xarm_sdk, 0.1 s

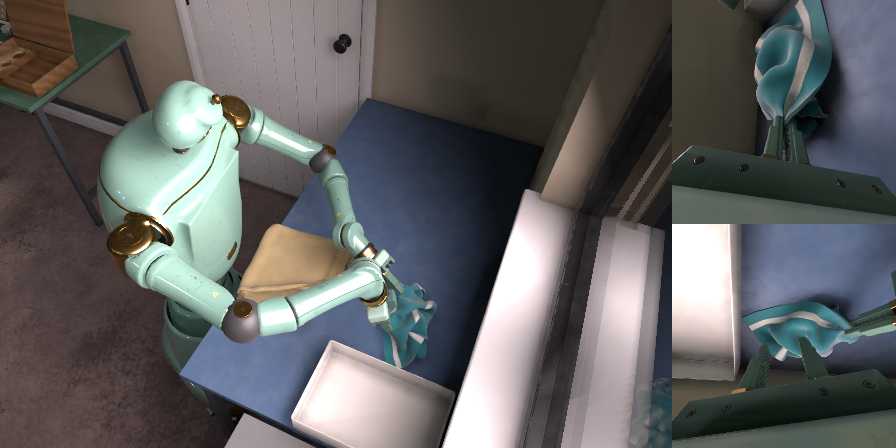R 643 -98 131, 29 11 -95, -35 94 0, 40. L 645 41 65, 80 -27 -53, -51 16 -85, 6. Base. Camera 734 -777 1338, -20 60 -77, 95 32 0
right.set_servo_cartesian([643.1, -97.7, 131.3, 179.8, 17.9, -159.4])
right.set_gripper_position(312)
left.set_servo_cartesian([644.8, 41.3, 64.7, -122.2, -0.3, -108.3])
left.set_gripper_position(43)
base.move(0.0, 0.0, 0.0)

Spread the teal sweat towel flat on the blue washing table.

right.set_servo_cartesian([643.1, -97.8, 131.3, 179.8, 17.9, -159.4])
left.set_servo_cartesian([638.0, 51.0, 67.9, -122.5, -0.5, -106.4])
left.set_gripper_position(34)
base.move(0.2, 0.0, 0.0)
